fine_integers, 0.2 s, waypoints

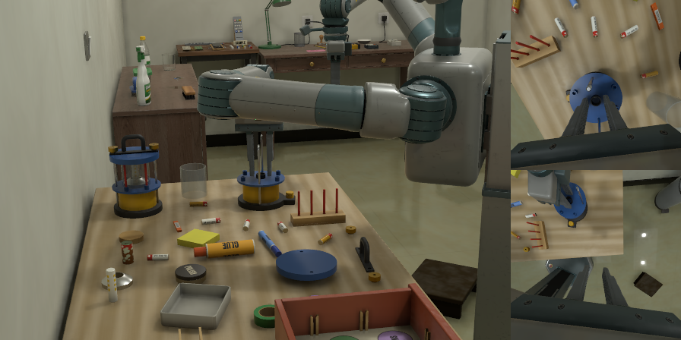R 382 -180 266, 0 0 -100, 30 -95 0, 32. L 536 12 93, 0 0 -100, 95 30 0, 36. Base. Camera -194 1785 688, 37 -88 -30, -92 -38 -3
38221,-18017,26629,-31032,-4846,18,3187,53609,1206,9270,18552,25337,-53,3605,0,0,0

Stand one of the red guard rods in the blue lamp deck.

38180,-17873,26584,-31040,-4851,12,3187,53652,1289,13738,18549,25335,-58,3605,-1,2,-2
